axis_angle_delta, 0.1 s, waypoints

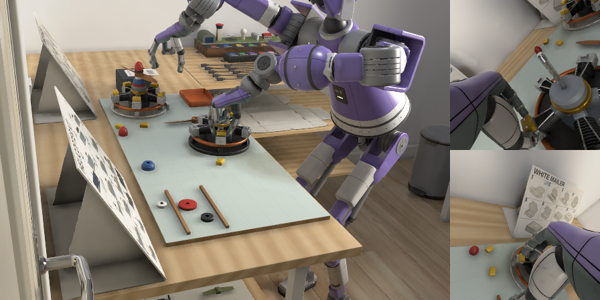R 583 -219 214, 0 0 -100, 50 -87 0, 66, tips 15 6 125, 23 88 126, 6 87 125, -10 40 66. L 550 11 86, 11 1 -99, -78 62 -8, 16, tips 15 -25 124, 15 -67 126, 6 -45 63, -10 -43 55. Base. Camera 1420 1081 675, -58 -70 -43, -79 62 6

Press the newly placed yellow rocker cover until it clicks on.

right position: 0.0 0.0 0.0; rotation: 0.61 -0.77 -0.18 0.5; gripper: 6.7; thumb: 0.0 -0.1 0.0; index: 0.1 0.0 0.0; middle: 0.0 0.0 0.0; ring: 0.0 0.0 0.0
left position: -0.1 0.1 1.0; gripper: 2.1; thumb: 0.0 0.3 0.0; index: 0.0 -0.5 0.0; middle: 0.0 0.0 0.7; ring: 0.0 0.3 0.7
base: 0.0 0.0 0.0
